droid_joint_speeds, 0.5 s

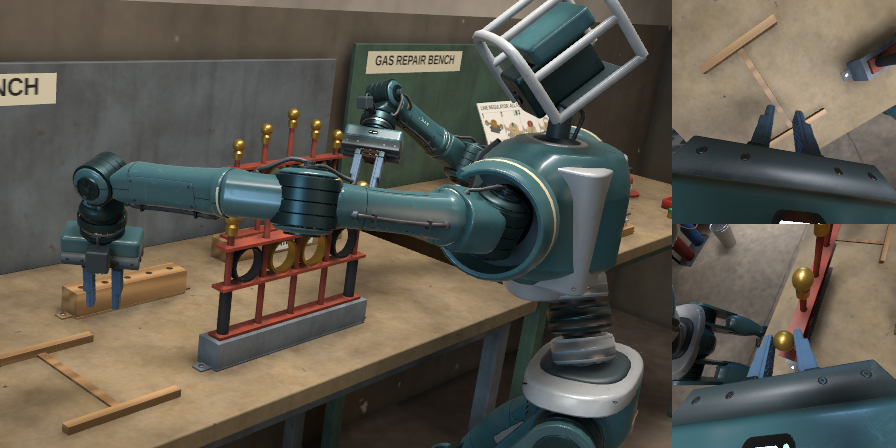R joints 73 37 -52 110 -69 84 -31, 378 -30 275, -19 66 -72, 96 26 -2, 27. L joints 105 58 -117 55 -61 78 -68, 548 483 152, 13 -23 -97, -87 -50 0, 26. Torso joints 326. Base. Camera -304 1497 700, 41 -86 -29, -88 -46 12

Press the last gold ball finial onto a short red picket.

[-0.02, 0.04, -0.05, 0.02, -0.01, -0.05, -0.04, 1.00, 0.00, 0.00, 0.00, 0.00, 0.00, 0.00, 0.00, 0.76, -0.001, 0.000, 0.000, 0.000]
